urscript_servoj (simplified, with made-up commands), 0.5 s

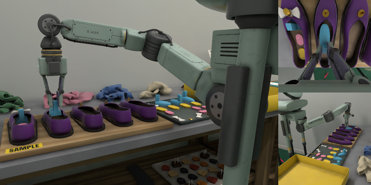R joints 1 113 -86 81 -68 97 82, 641 377 943, 0 0 -100, 0 -100 0, 15. Torso joints 572. Base. Camera -140 474 1131, 86 -46 -21, -47 -88 1
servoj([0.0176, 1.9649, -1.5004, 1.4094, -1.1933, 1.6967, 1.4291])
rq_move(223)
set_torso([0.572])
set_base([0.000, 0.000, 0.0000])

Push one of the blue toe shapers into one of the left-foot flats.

servoj([0.0148, 1.9183, -1.5407, 1.3758, -1.2352, 1.6659, 1.3819])
rq_move(235)
